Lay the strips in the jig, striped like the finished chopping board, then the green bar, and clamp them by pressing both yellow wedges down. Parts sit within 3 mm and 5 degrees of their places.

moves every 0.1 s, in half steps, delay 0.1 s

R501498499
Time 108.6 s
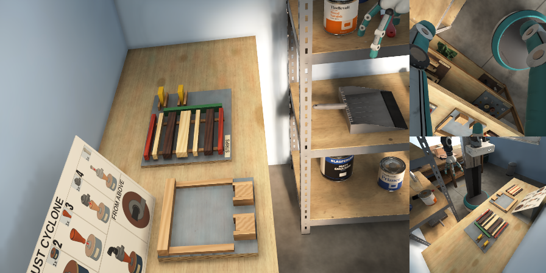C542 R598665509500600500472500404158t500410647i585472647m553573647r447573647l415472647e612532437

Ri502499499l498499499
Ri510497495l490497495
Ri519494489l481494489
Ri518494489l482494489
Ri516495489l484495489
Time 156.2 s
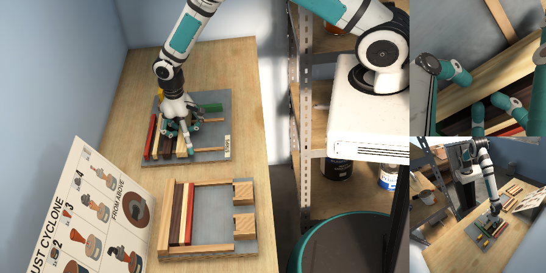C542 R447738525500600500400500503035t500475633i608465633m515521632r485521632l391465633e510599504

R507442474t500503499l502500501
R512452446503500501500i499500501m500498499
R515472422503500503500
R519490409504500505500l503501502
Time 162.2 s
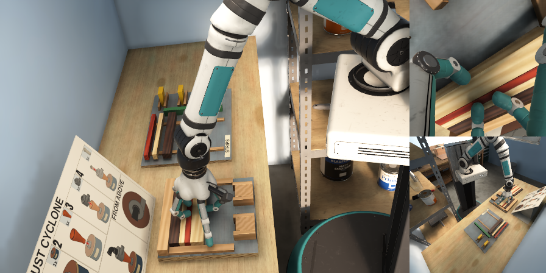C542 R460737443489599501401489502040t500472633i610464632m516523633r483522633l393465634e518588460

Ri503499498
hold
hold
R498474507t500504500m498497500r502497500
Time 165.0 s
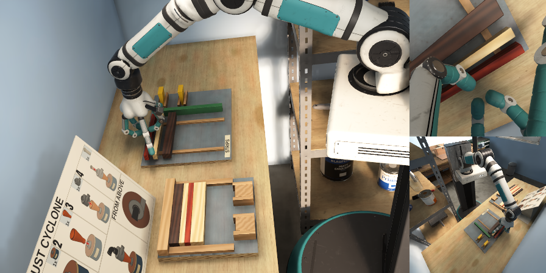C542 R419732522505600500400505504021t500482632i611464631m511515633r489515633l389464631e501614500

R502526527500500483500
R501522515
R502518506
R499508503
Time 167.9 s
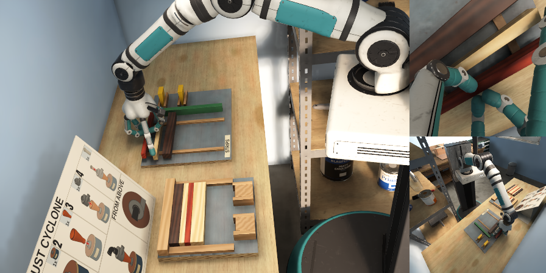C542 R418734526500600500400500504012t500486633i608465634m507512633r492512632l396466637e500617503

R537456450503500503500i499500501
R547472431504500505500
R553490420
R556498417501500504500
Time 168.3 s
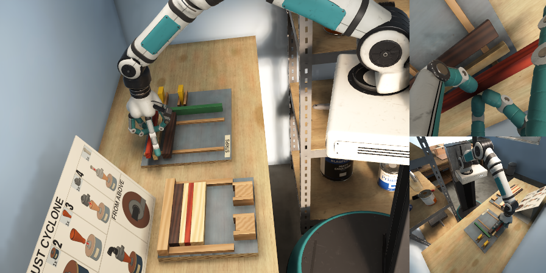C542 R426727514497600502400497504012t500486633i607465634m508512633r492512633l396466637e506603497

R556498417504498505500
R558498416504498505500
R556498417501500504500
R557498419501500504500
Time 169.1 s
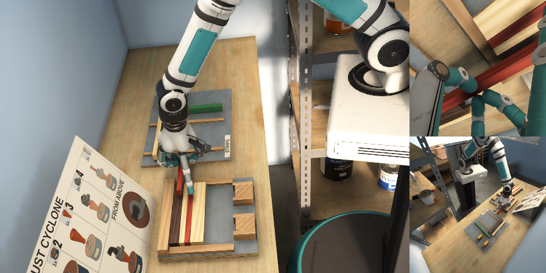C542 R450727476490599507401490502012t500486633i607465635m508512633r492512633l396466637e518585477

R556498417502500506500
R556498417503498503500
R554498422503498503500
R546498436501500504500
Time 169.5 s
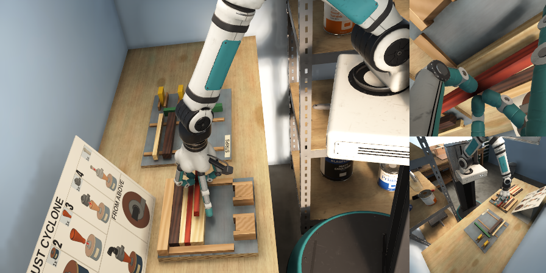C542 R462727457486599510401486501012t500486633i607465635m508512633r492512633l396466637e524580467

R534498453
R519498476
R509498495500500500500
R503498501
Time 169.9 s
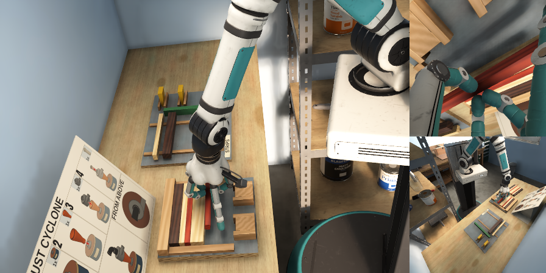C542 R468727449485598511401485501012t500486633i607465635m508512633r492512633l396466637e528579461

hold
R502500499
R502512489
R500522478
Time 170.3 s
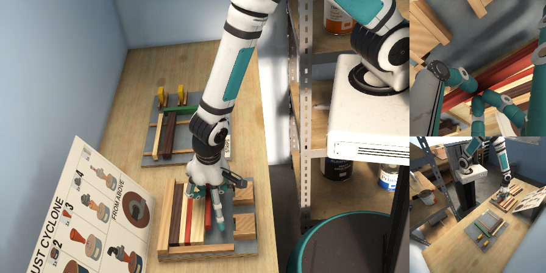C542 R468728448485598511401485501012t500486633i607465635m508512633r492512633l396466637e527580460

R502526476
R500524478
R501518487496500501500
R500514496494500500500
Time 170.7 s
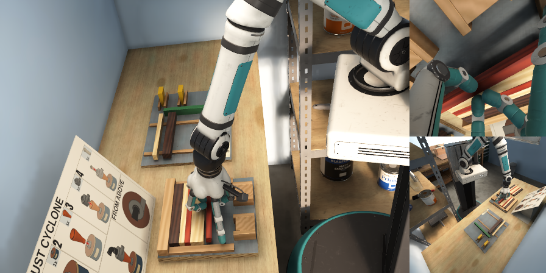C542 R468734443485598510401484501012t500486633i607465635m508512633r492512633l396466637e524584456

R499512503490498502500
R497510503488500502500
R497508503489500500500t500504497m500498499
R497506503491500499500t500503498l498500499
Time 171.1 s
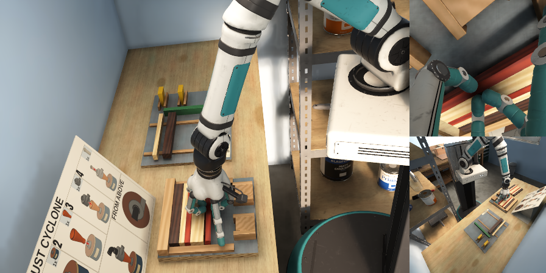C542 R467737443484599503401484502012t500486633i607465635m508512633r492512633l396466637e522585458

R497502503t500501500m500499500r500499500l499500500
Rt500499500m500500499r500500499
Rm500501500r500501500
Rt500498500m501501500r499502500
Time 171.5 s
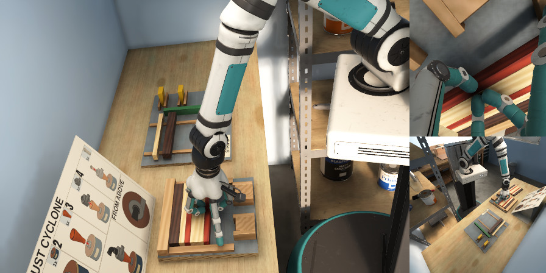C542 R466737443484599501401484502013t500485633i607465635m508512633r492512633l396466637e521585459

Rt500496500i503499497m503503500r497503500l495498496
Ri504499496
Rt500498499
Ri506498494l496499496
Ri507498493l496499496
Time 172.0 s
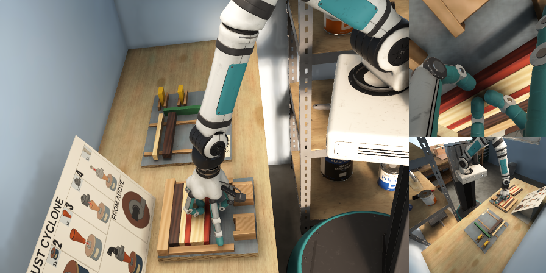C542 R466737443484599501401484502020t500482632i608465634m510515633r489514633l393465634e521585459

hold
Rl493498494
Ri504499496
R501494502
R499474509l497499497
R493454520
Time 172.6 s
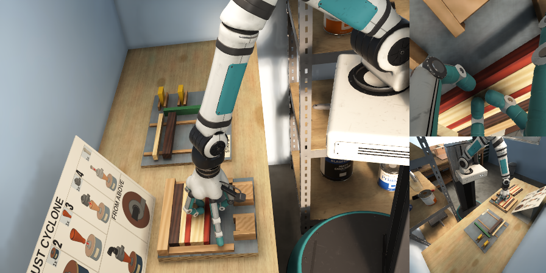C542 R466736443485599501401485502020t500482632i609465633m510515633r489515633l388464630e522584460

R478462549499500498500
R462482576500500496500
R454494588500500494500
R453496590500500494500
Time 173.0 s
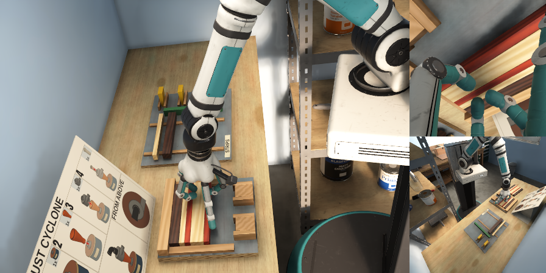C542 R460730455487599500401487502020t500482632i609465633m511515633r489515633l388464630e521583469

R453498592500500496500
R455498592500500496500
R455498590500500496500
R455498590500500496500
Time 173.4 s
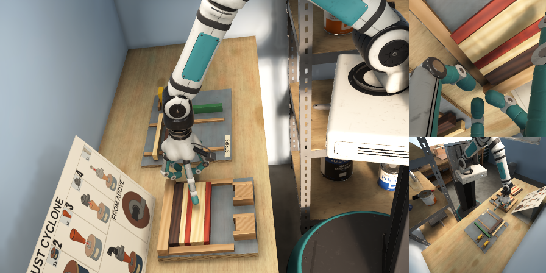C542 R449730476491600500400491502020t500482632i609465633m511515633r489515633l388464630e516587479

R455498590500502496500
R455498592500502496500
R455498592500500496500
R455498590500500496500
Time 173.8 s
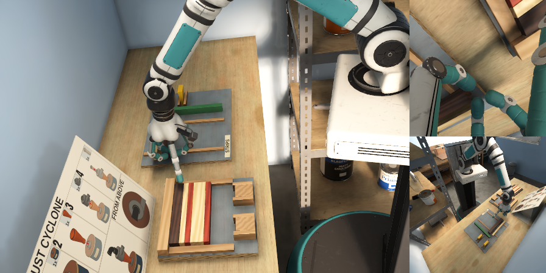C542 R440730493495600499400495503020t500482632i609465633m511515633r489515633l388464630e512592487

R455498590500500496500
R456498587501500497500
R465498571501500497500
R475498552501500497500
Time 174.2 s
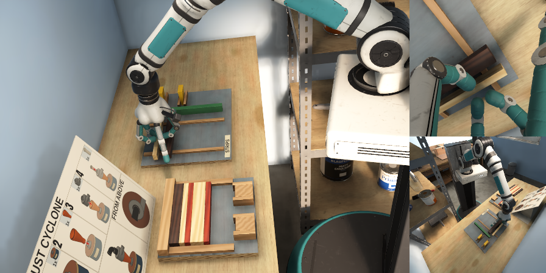C542 R429730513499600499400499503020t500482632i609465633m511515633r489515633l388464630e507601497

R487498528
hold
R503496501
hold
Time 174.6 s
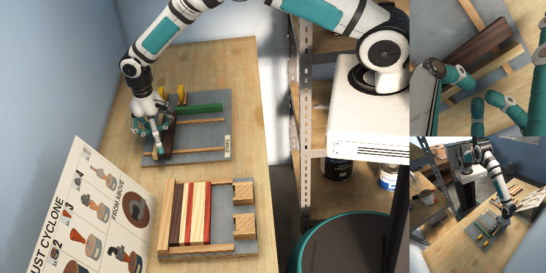C542 R426730520500600500400500503020t500482632i609465633m511515633r489515633l388464630e505606500

R501500504
R500518517
R500534530
R504538526
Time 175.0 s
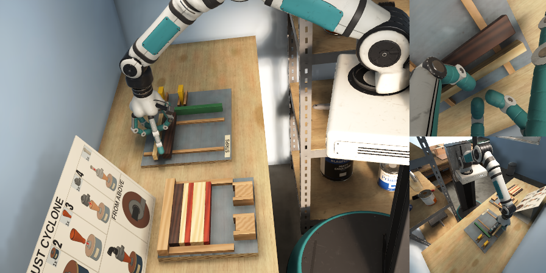C542 R426732522500600500400500503020t500482632i609465633m511515633r489515633l388464630e504607501

R504528516
R503514507
hold
R503500501
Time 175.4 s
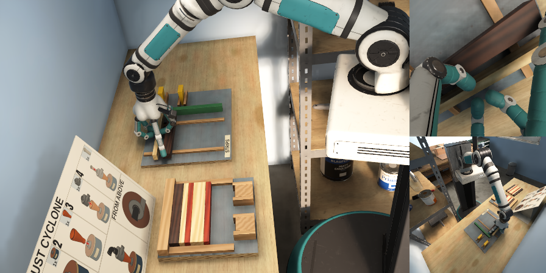C542 R426738526500600500400500503020t500482632i609465633m511515633r489515633l388464630e503612503

Rt500501500m499498499r502498499
Rt500505500m497496499r504496499
R502498499m497496500
Rt500505500m497496500r503496500
Rt500500501m500500501r499500500l499500499
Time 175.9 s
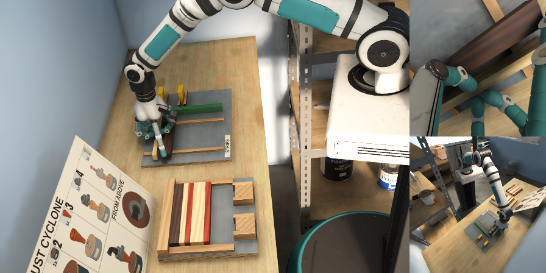C542 R426738526500600500400500503013t500486633i609465633m508512633r492512633l388464630e503612503

Rt500502498i502499498m500499498r500498498l500500499
Ri501500499l502500501
Rt500503498i499500500m499497498r501497498l502500501
Rr501497499
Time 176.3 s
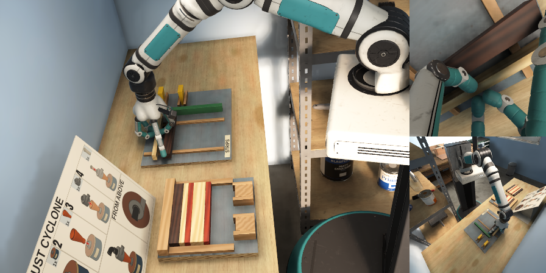C542 R426738526500600500400500503013t500486633i608465633m508512633r492512632l391465633e503612503

Ri501500499l499500499
hold
hold
R503474501i502499498l499500499
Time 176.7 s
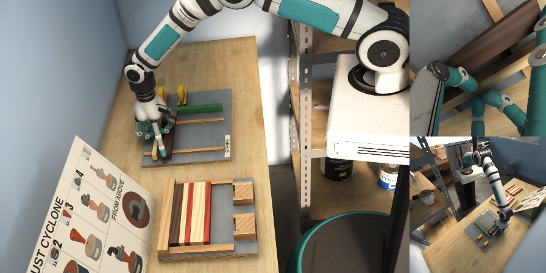C542 R426738526500600500400500503013t500486633i605466636m508512633r492512633l393465635e503612503

R505448496i501499499
R519442476501500502500l499500499
R531454452503500503500l498499498
R542474431503500503500
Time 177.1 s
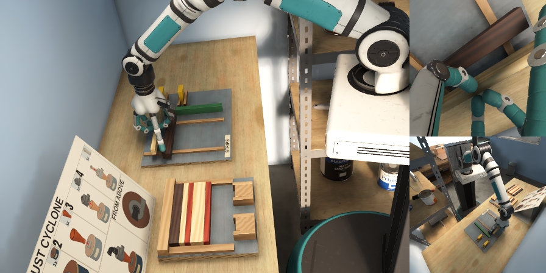C542 R428729522499600500400499503012t500486633i604466637m508511633r492511633l396467637e507601499

R550490422501500504500
R553498418502500506500
R552498416504500505500
R552498416503500503500
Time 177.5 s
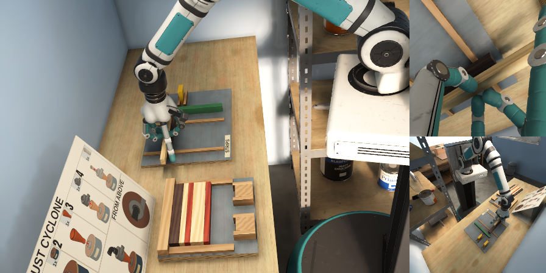C542 R437727507496600503400495503012t500485633i604466637m508511633r492511633l397467638e512593492

R553498418501498504500
R553498418502498506500
R553498418504500505500
R552498416503500503500
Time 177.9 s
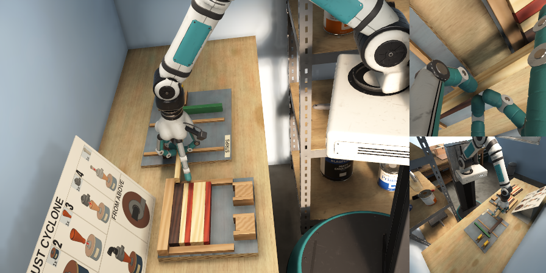C542 R450727485491599506400491502012t500485633i604466637m508511633r492511633l397467638e519584480

R552498416501500504500
R553498418502500506500
R553498418502500506500
R553498418501500504500
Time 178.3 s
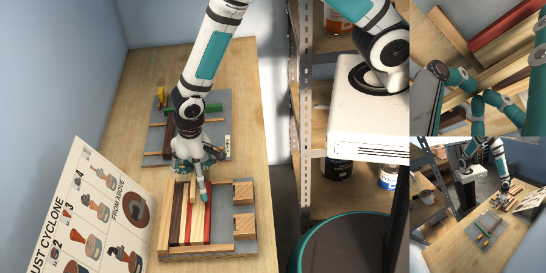C542 R459727469488599508401488502012t500485633i604466637m508511633r492511633l397467638e523580472

R550498422501498504500
R542498435501498504500
R531498452501500502500
R517498477
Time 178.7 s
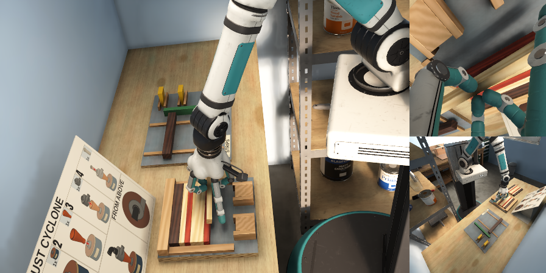C542 R470727452485598510401485500012t500485633i604466637m508511633r492511633l397467638e529578463

R507498495500500500500
hold
hold
R500510489
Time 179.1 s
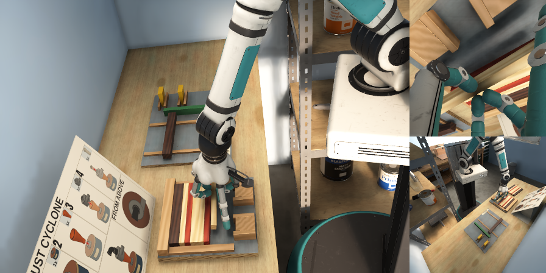C542 R472727449485598511401484501012t500485633i604466637m508511633r492511633l397467638e530577461

R500524478
R501528474
R502524478
R501518487496500501500
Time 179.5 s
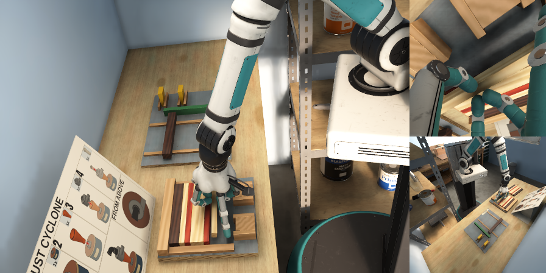C542 R471732444485598511401485501012t500485633i604466637m508511633r492511633l397467638e526582456

R500514494494500500500
R499512498491500499500
R499510503489500500500
R496508506488500502500
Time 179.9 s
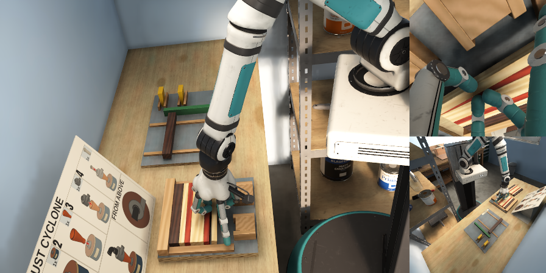C542 R471736442485599507401485501012t500485633i604466637m508511633r492511633l397467638e524583457

R496506506490500502500t500503498i502500499m500498499r500498499l497499498
Rt500501500i501500500m500499500r500499500l499500499
R499500503t500499500m500501500r500501500l499500500
Rm501501500r499501500
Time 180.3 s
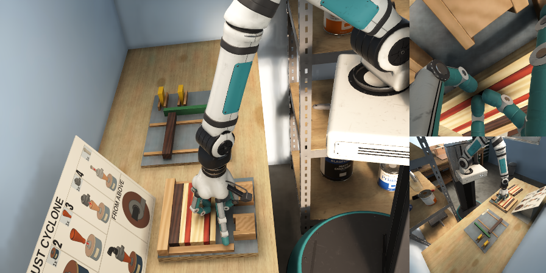C542 R470737443484599500401484502012t500485633i605466636m508511633r492511633l398467638e522584459

R503498501t500497500i502499498m502502500r498502500l496499497
Rt500497500i506498495m503503500r498503500l493498494
Ri507498494l492497493
Ri507498494l495498496
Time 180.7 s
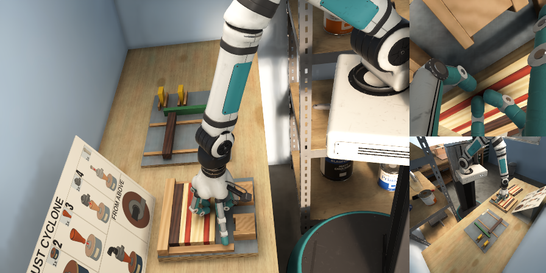C542 R470737443484599500401484502017t500483633i604466637m509513633r491513633l394466636e522584459

Rl493498494
Ri504499496l496499497
Ri503499497l497499497
Ri503499497
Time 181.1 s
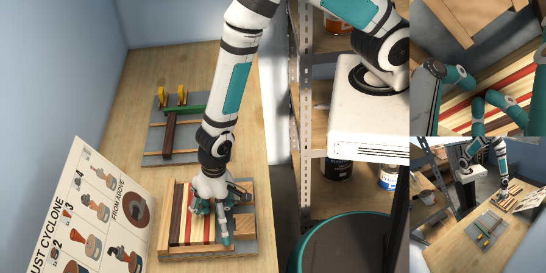C542 R470737443484599501401484502020t500482633i610464632m511515633r490515633l389464631e522584459

Rl498499498
R501494502t500499500i504499496m500501500r499501500l497499497
R498474507t500495500i503499497m502504500r497504500
R494454519t500493500m504505500r496506500l499500499
R482460548499500498500l499500499
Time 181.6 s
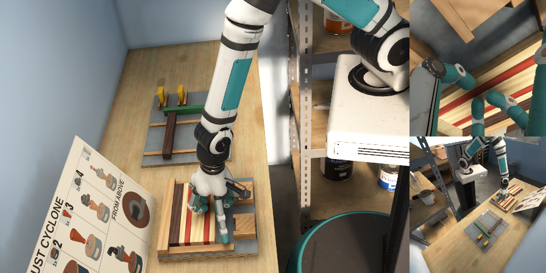C542 R469734444484599500401484502025t500479633i611464631m512517633r488516633l388464630e524583459

R468480574500500496500
R460492588500500494500l498499498
R460496592500500494500
R462498591500500496500
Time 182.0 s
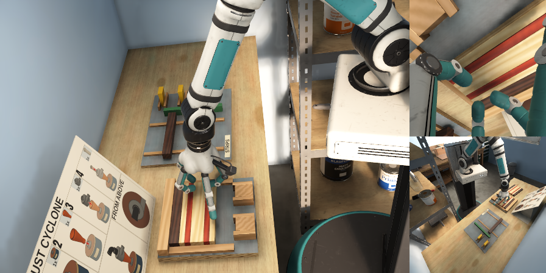C542 R461730463489599500401489502034t500475633i611464631m515520633r486520633l388464630e522581471

R461498589500500496500l499500499
R461498589500500496500
R462500591500500496500
R460498592500500496500
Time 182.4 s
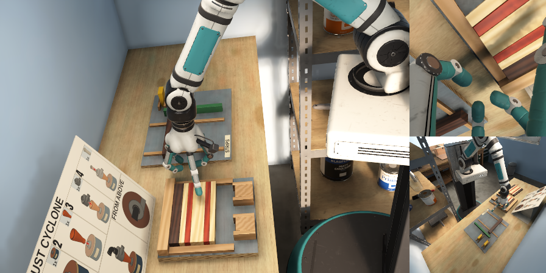C542 R452730483492600499400492502034t500475633i611464631m515520633r486521633l388464631e517585482

R460498592500500496500l498499498
R461498589500502496500
R461498589502502495500
R461498589502500495500l499500499
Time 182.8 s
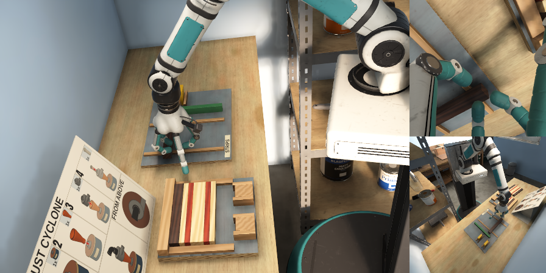C542 R443730500496600499400496503034t500475633i611464631m515520633r486521633l387463629e514590490

R464498586500500496500
R469498571
R479498553501500497500
R491498527
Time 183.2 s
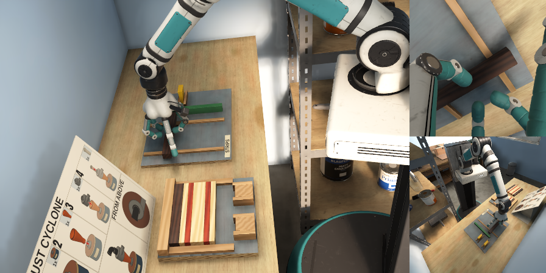C542 R436730518499600499400499503034t500475633i611464631m515520633r486521633l387464629e509598498

hold
R503498501
hold
R501500504
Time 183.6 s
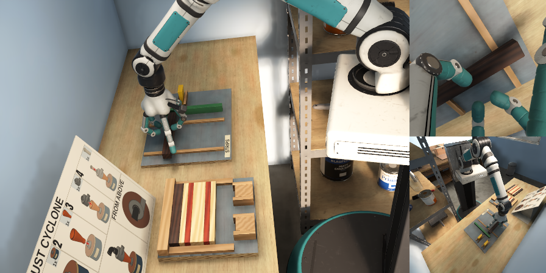C542 R435730520500600500400500503034t500475633i611464631m515520633r486521633l387464629e509599500

R502510512
R501520521
R502526527500502500500
R503526525
